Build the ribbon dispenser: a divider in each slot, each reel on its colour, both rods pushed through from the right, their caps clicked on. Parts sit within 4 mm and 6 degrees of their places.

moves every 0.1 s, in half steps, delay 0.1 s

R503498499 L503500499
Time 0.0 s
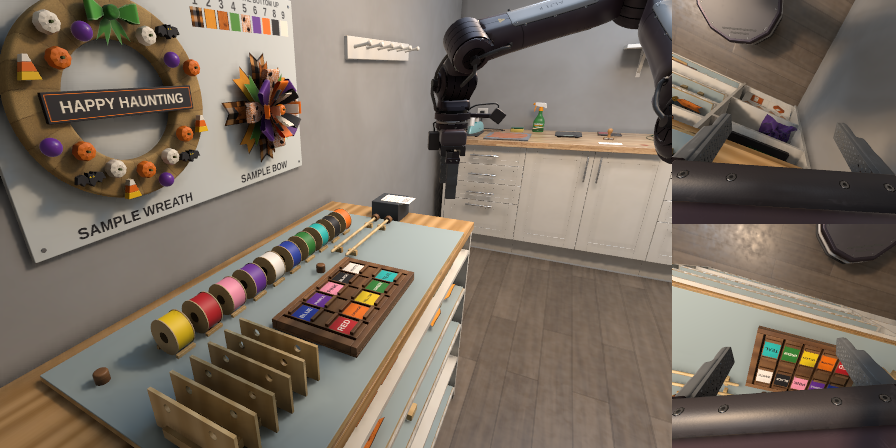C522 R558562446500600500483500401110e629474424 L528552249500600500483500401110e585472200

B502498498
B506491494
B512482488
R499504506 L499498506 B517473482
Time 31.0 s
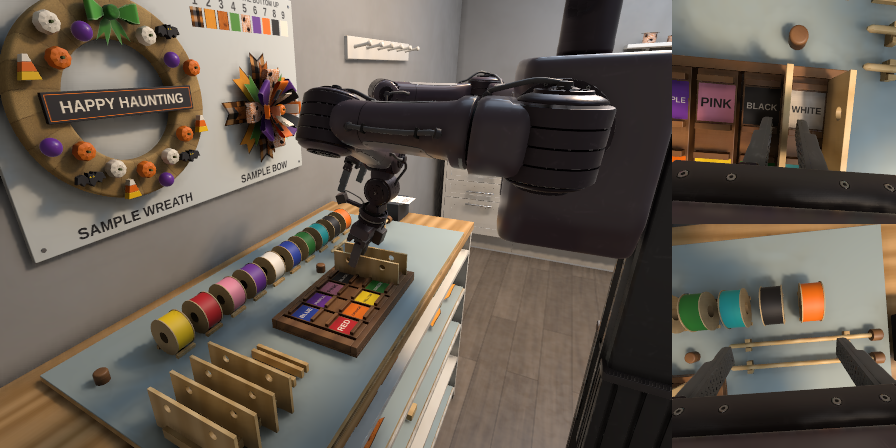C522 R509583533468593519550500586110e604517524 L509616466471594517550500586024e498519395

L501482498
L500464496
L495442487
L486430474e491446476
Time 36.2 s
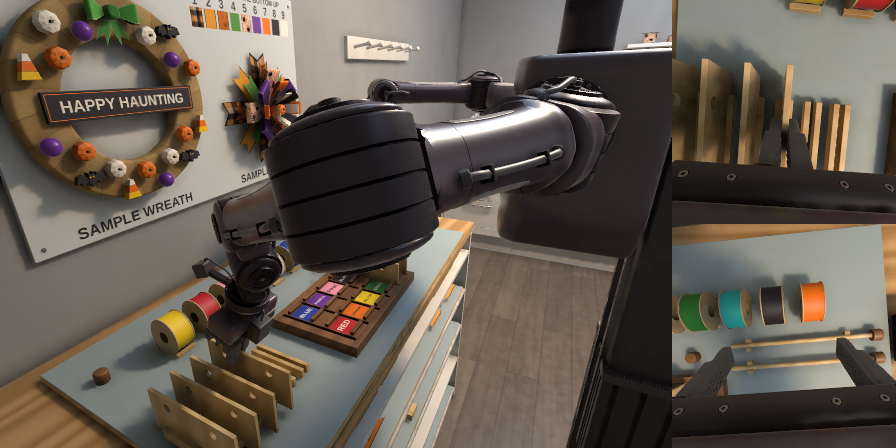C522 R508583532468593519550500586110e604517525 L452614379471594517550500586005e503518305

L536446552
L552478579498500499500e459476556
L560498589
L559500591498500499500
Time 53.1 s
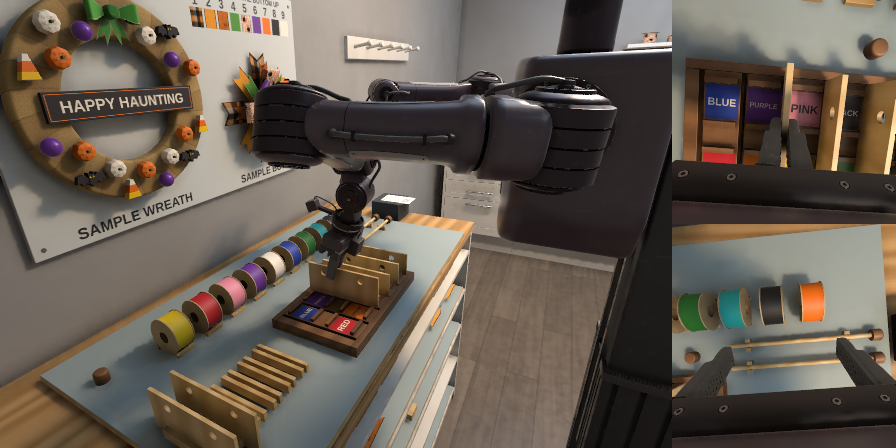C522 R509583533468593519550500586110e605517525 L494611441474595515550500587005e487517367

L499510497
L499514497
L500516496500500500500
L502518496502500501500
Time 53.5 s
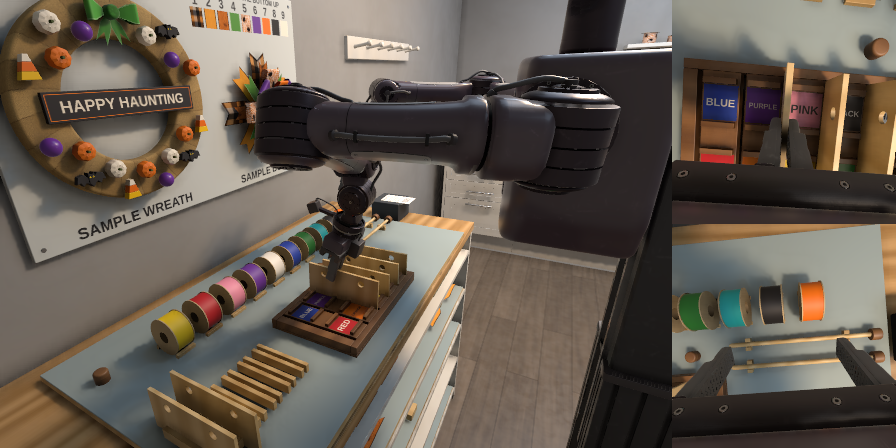C522 R509583533468593519550500586110e604517524 L494612441473595516550500587006e487517368

L502518496502500501500
L502516496501500503500
L499500497500500500518
hold
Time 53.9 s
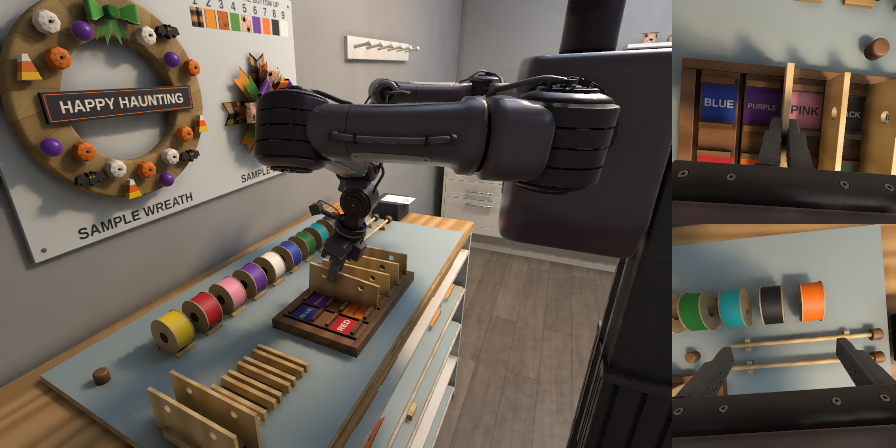C522 R509583533468593519550500586110e604517524 L494613441471594517550500587006e487518368

hold
hold
hold
hold
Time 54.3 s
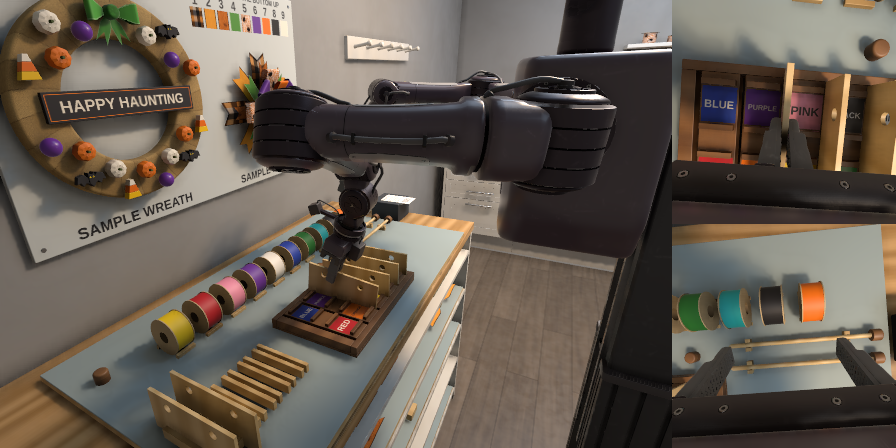C522 R509583533468593519550500586110e604517525 L494613441471594517550500587005e487518367

hold
hold
hold
L501498498500500500476
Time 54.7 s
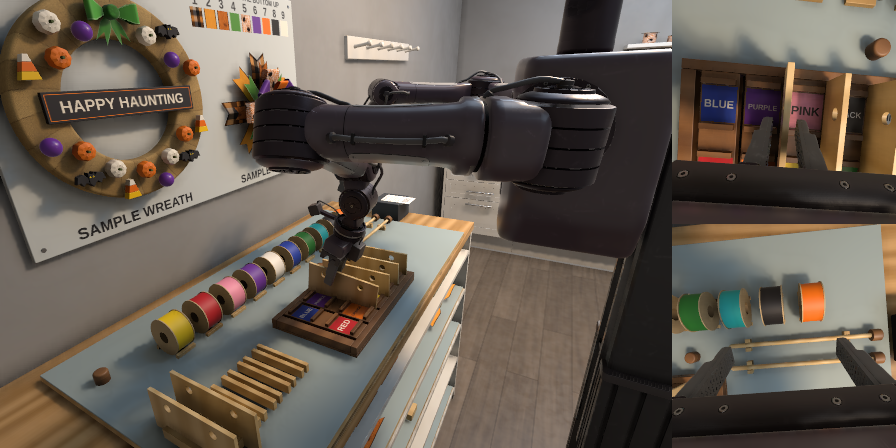C522 R509583533468593519550500586110e604517525 L494614441471594517550500587024e487518367

hold
hold
L502498496
hold
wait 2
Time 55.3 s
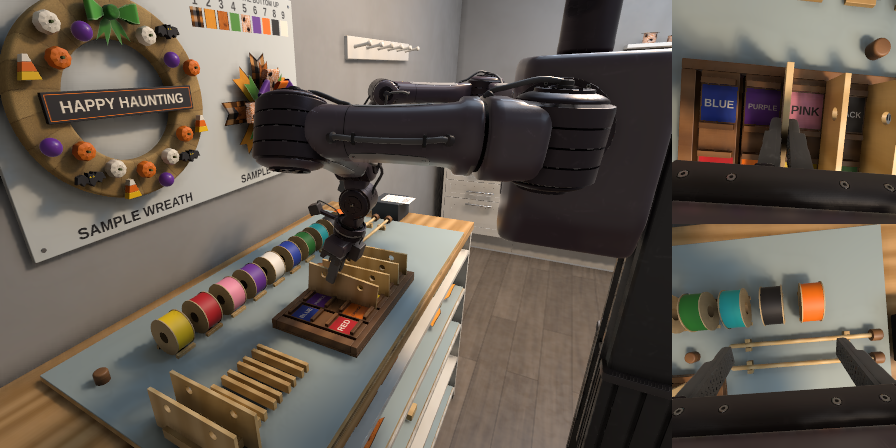C522 R509583533468593519550500586110e605517525 L494614441471594517550500587005e487518368

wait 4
L503494497499500497500
L506492496
L507492494498500495500
L507494494498500495500
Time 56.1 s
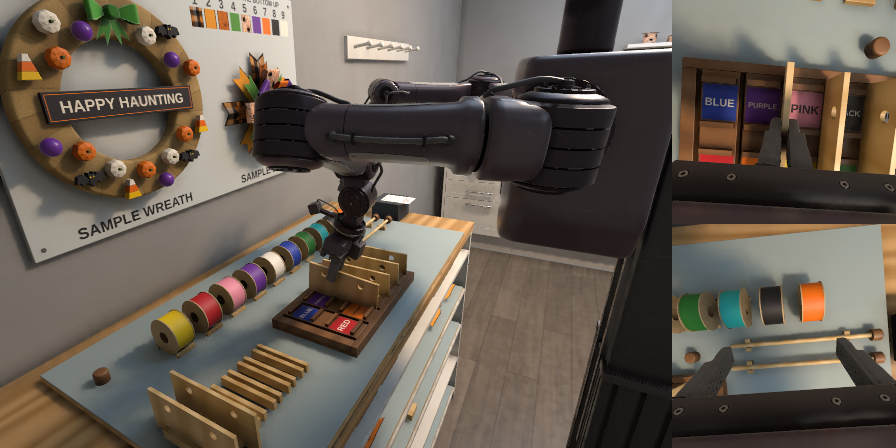C522 R509583533468593519550500586110e605517525 L494613441472595516550500587005e487518367

L507496494498500495500
hold
L504502495
L502504496
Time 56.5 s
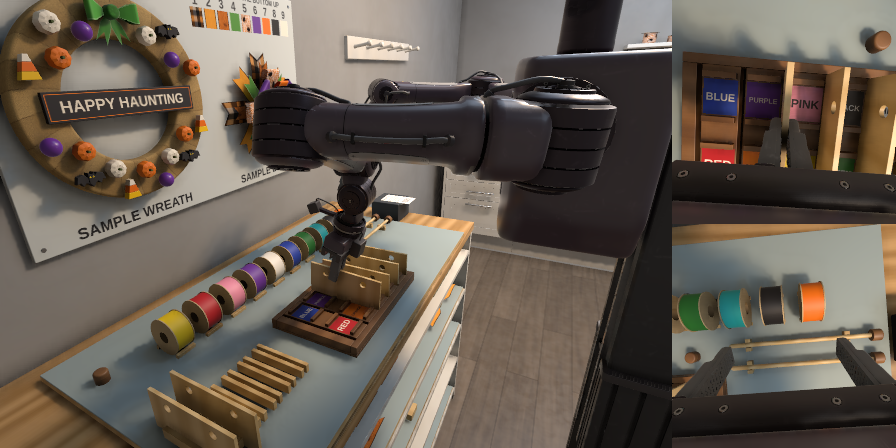C522 R509583533468593519550500586110e605517524 L495612440476596514550500587005e487518367

L502504496499500497500
L501506498
L501508498499500497500
L501510498497500497500
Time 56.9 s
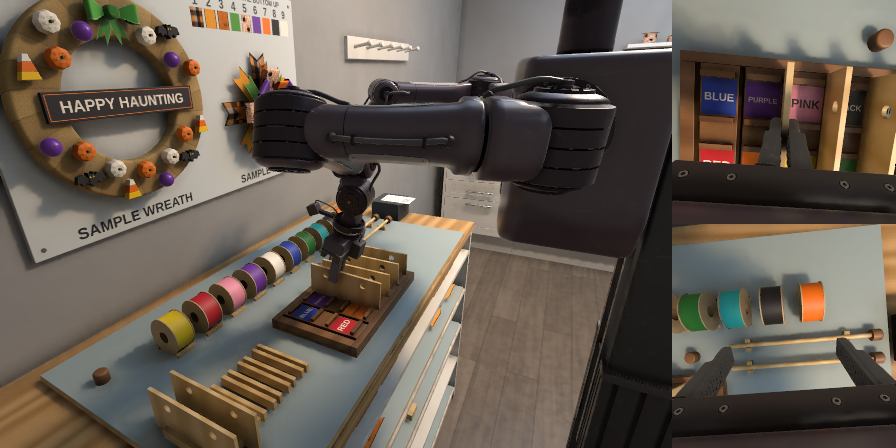C522 R509583533468593519550500586110e605517525 L495613440477596514550500587005e487518367

L499510497498500495500
L499510497498500495500
L498506499
L501502498
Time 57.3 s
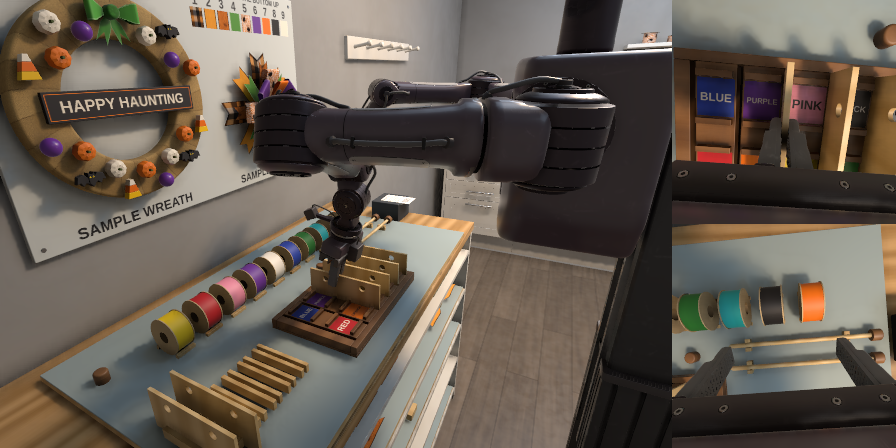C522 R509583533468593519550500586110e605517525 L495616441480597512550500587005e487520368

L501500498500500500500
hold
hold
L501498498500500500518
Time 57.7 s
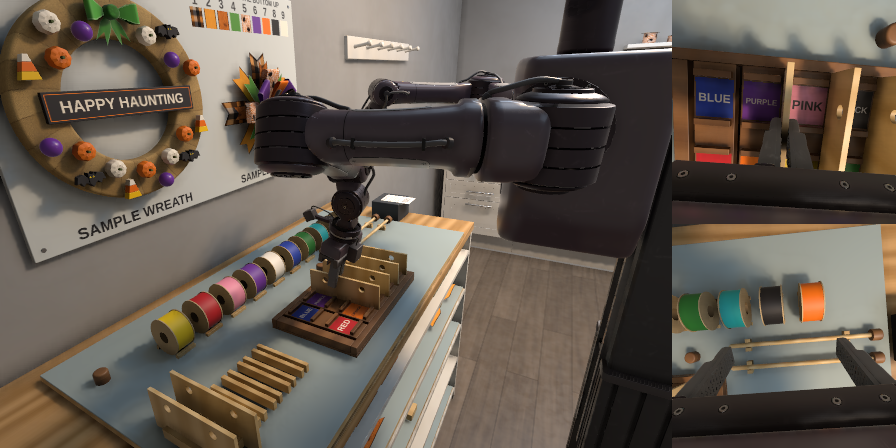C522 R509583533468593519550500586110e605517525 L495616441480597512550500587005e487520368

hold
hold
hold
hold
hold
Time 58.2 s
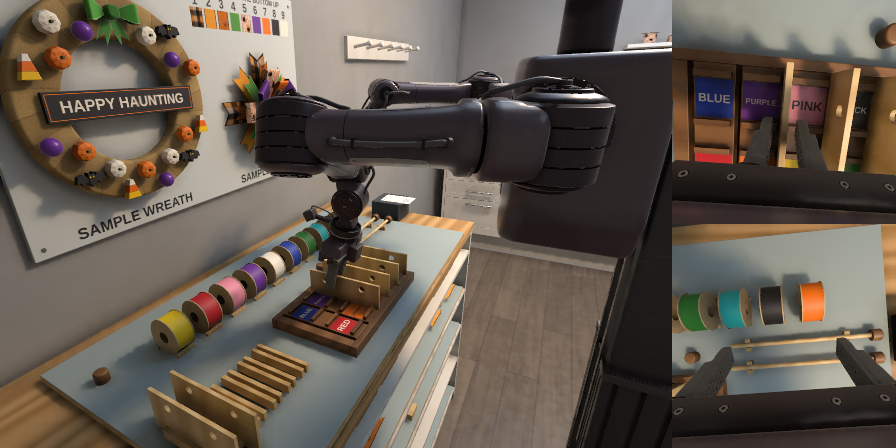C522 R509583533468593519550500586110e605517525 L495616441480597511550500587023e487520368

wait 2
L502484496
L501464494
L493440486
L484428473
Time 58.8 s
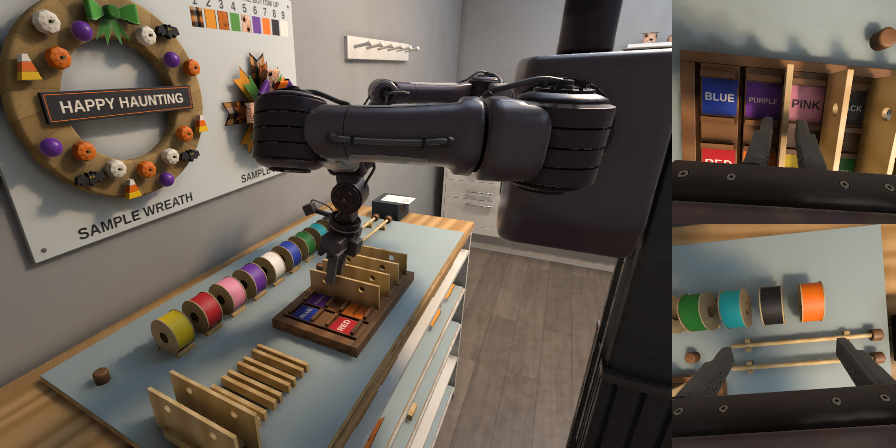C522 R509583533468593519550500586110e605517525 L495611440480597511550500586023e487518367

L468450446501500503500
L453482421e496486412
L445500409501500503500e501494406
L442502410503500503500
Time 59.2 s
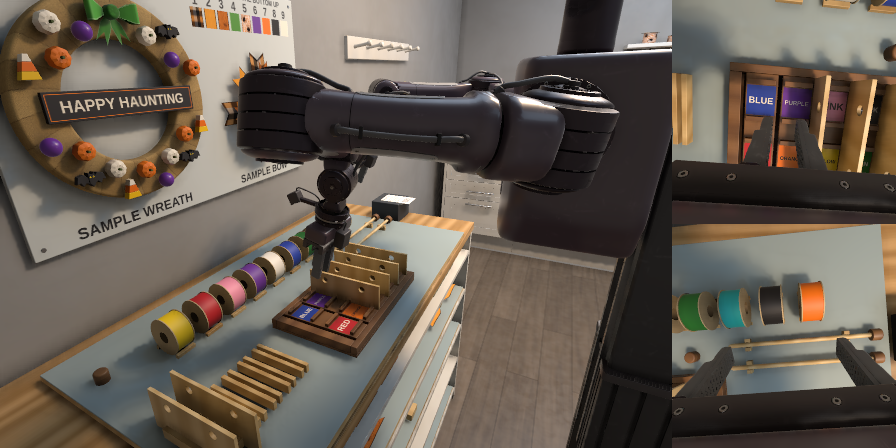C522 R509583533468593519550500586110e605517525 L486603428479597512550500587023e486512354

L444502411503500503500
L446502411503500503500
L445502413
L445502413500500504500
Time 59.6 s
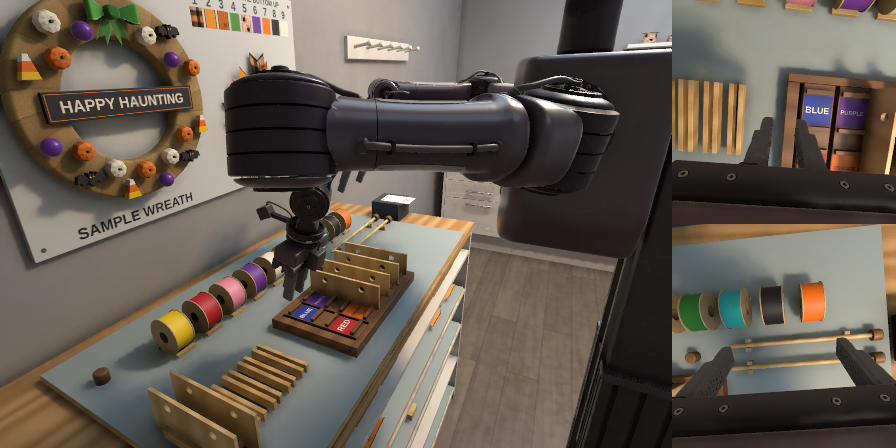C522 R509583533468593519550500586110e605517525 L474603408477596514550499586023e489514331

L444502411502500505500e537504424
L445502413
L445500413503500503500
L446502411
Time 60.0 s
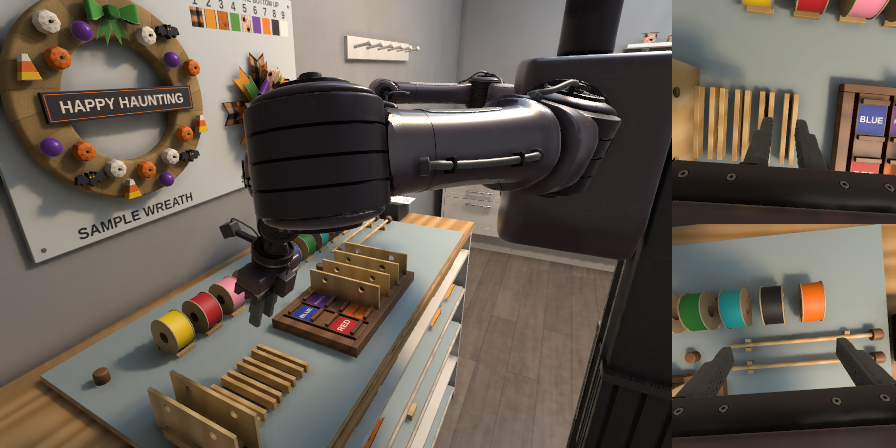C522 R509583533468593519550500586110e604518525 L461604390474595516550499586023e497515312

L445502413500500504500
L447502414500500504500
L451502420501500503500
L457504430501500503500
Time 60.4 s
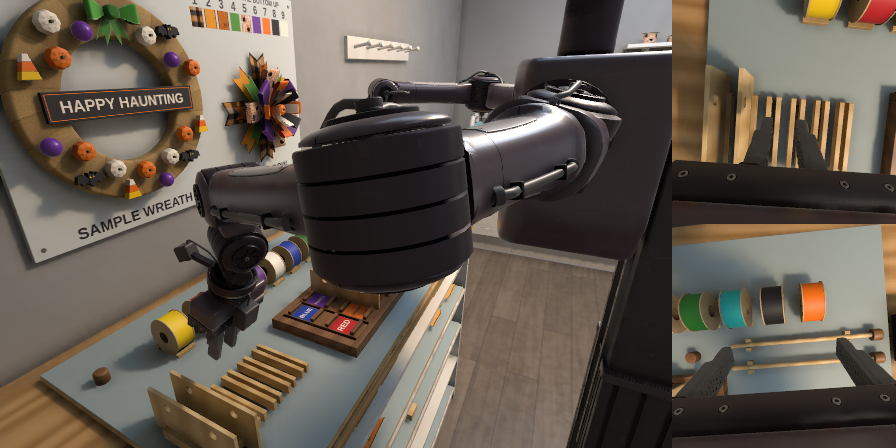C522 R509583532468593519550500586110e604517524 L448605371472595517550500586023e507519300

L471504449
L483502470
L492500488
L499498497
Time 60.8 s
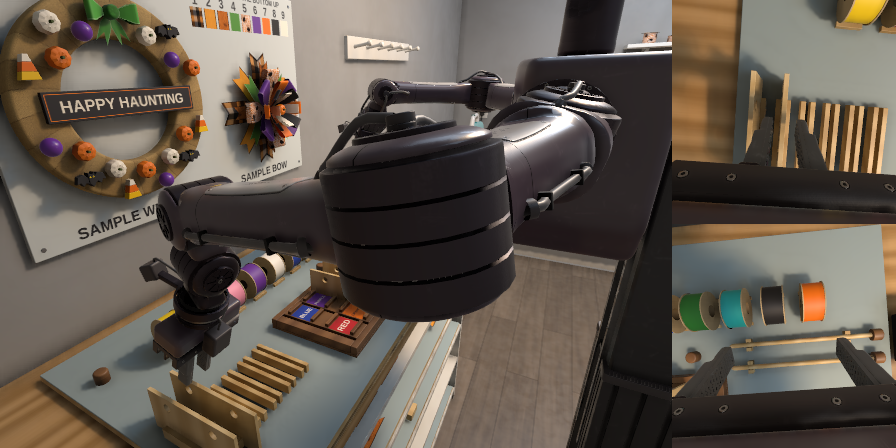C522 R508583532468593519550500586110e604517524 L442606361471594517550500586023e511520296

hold
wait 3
L504498502
hold
L504496502
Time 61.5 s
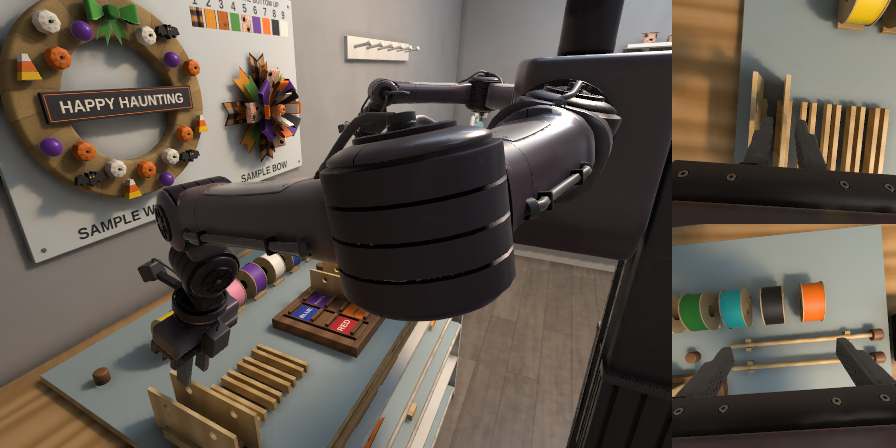C522 R509583532468593519550500586110e604517524 L442606361471594517550500586023e511520296

hold
hold
hold
L503510499
